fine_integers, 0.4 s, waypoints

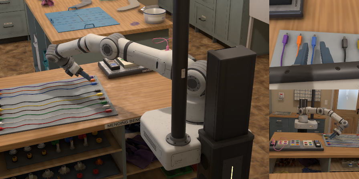R 686 290 61, 7 -70 -71, -99 -10 0, 26. Base. Camera -1238 728 937, 85 -30 -44, -35 -94 -2
68624,29004,6091,18626,-16806,7662,2620,0,0,0

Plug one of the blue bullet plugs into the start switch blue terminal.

69103,26295,2160,17984,-16223,8384,2620,1,0,0
